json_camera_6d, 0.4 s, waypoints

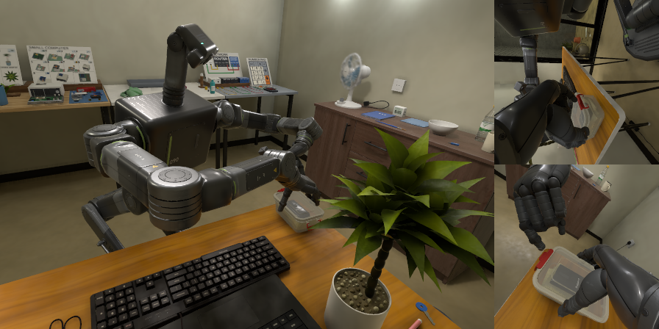R 160 124 863, -4 82 57, 88 -24 40, 96, tips 16 -14 122, 21 105 124, 3 100 126, -13 101 122, -28 93 108. L 160 58 939, 12 95 -29, 95 -2 31, 38, tips 15 -10 124, 15 -83 126, 6 -44 75, -10 -40 66, -22 -39 60. Base. Camera 535, 6 -90 -43
{"right": {"position": [0.160, 0.124, 0.863], "rotation": [-0.468, -0.516, 0.717, 0.883, -0.241, 0.403], "gripper": 0.096, "thumb": [0.016, -0.014, 0.122], "index": [0.021, 0.105, 0.124], "middle": [0.003, 0.100, 0.126], "ring": [-0.013, 0.101, 0.122], "little": [-0.028, 0.093, 0.108]}, "left": {"position": [0.160, 0.058, 0.939], "rotation": [-0.288, 0.316, 0.904, 0.950, -0.021, 0.310], "gripper": 0.038, "thumb": [0.015, -0.010, 0.124], "index": [0.015, -0.083, 0.126], "middle": [0.006, -0.044, 0.075], "ring": [-0.010, -0.040, 0.066], "little": [-0.022, -0.039, 0.060]}, "base": [0.000, 0.000, 0.000]}

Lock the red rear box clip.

{"right": {"position": [0.161, 0.125, 0.862], "rotation": [-0.467, -0.518, 0.716, 0.884, -0.238, 0.403], "gripper": 0.087, "thumb": [0.014, 0.017, 0.127], "index": [0.021, 0.095, 0.127], "middle": [0.004, 0.084, 0.126], "ring": [-0.012, 0.097, 0.123], "little": [-0.028, 0.092, 0.109]}, "left": {"position": [0.229, 0.057, 0.903], "rotation": [-0.591, 0.153, 0.792, 0.785, 0.334, 0.521], "gripper": 0.038, "thumb": [0.015, -0.011, 0.124], "index": [0.015, -0.083, 0.126], "middle": [0.006, -0.044, 0.075], "ring": [-0.010, -0.040, 0.066], "little": [-0.021, -0.039, 0.060]}, "base": [0.000, 0.000, 0.000]}
